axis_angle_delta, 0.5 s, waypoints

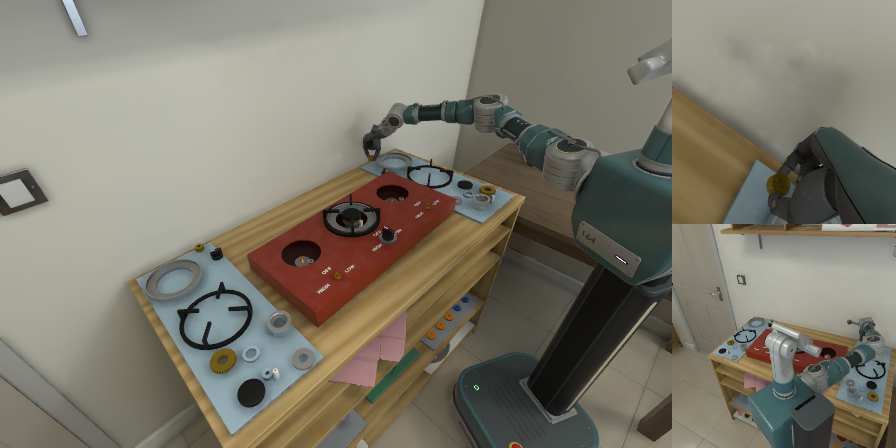R 288 -840 914, 0 -1 -100, 44 -90 1, 9, tips 15 30 124, 15 65 125, 7 44 68, -10 40 61, -21 39 55. Base. Camera 783 360 1558, -21 -76 -61, -96 29 -4

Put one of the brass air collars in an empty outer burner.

position: 1.0 6.1 3.0; rotation: 0.02 -0.01 1.00 20.0; gripper: 0.0; thumb: 0.1 1.5 -0.5; index: 0.2 -1.5 -0.4; middle: 0.0 0.0 -0.4; ring: 0.0 0.1 -0.3; little: 0.0 0.1 -0.2
base: 0.0 0.0 0.0
